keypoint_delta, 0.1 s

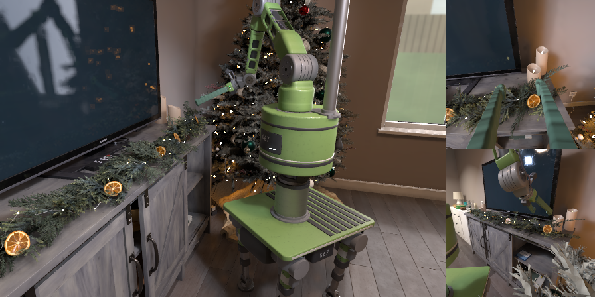R -127 306 1849, -87 45 19, 20 -1 98, 93. Camera 838, 1 31 95, 100 -2 0

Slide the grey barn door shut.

R527520465506510495504511496
